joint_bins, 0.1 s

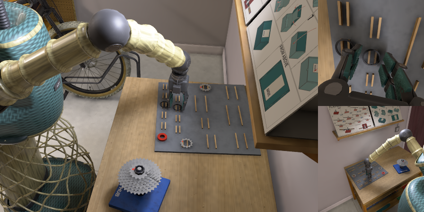R joints 125 1 43 98 131 48 161, 690 125 44, 0 0 -100, 100 -9 0, 49. Torso joints 611. Camera 766 -997 1044, -10 73 -67, 99 15 1

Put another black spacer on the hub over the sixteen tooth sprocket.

128 128 128 128 128 127 129 113 128
